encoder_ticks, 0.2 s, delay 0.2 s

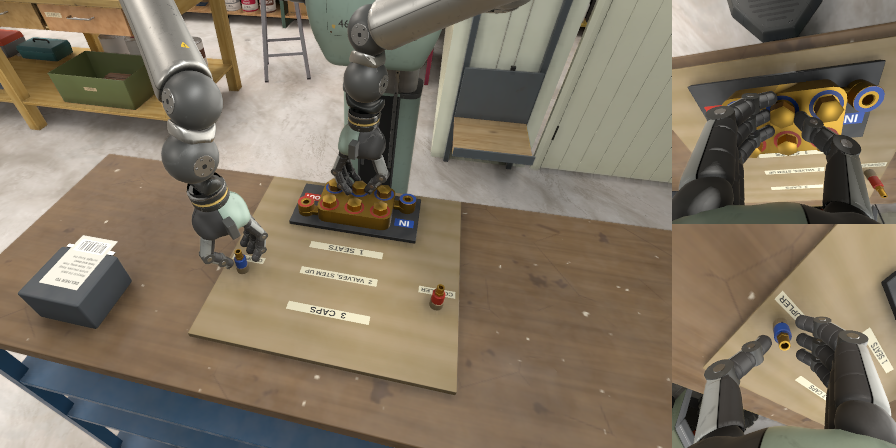R joints 107 21 -126 80 -62 27 8, 596 -160 61, -9 7 -99, -78 62 11, 29, tips 0 -24 145, 23 22 146, 0 22 147, -23 21 146. L joints 112 12 -115 126 -61 6 99, 367 25 76, 1 -2 -100, 20 98 -1, 24, tips 0 20 144, 23 -17 146, 0 -22 147, -23 -18 146. Torso joints 742. Base. Camera 1013 140 618, -68 -18 -71, -24 97 -2
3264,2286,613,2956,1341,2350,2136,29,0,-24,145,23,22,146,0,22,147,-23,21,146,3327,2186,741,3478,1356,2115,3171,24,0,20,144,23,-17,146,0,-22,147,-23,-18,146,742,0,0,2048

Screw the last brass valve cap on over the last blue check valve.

3264,2286,613,2956,1341,2350,2136,28,0,-24,145,23,22,146,0,22,147,-23,21,147,3328,2187,736,3475,1361,2116,3098,8,0,13,143,23,-13,146,0,-14,145,-23,-14,146,742,0,0,2048
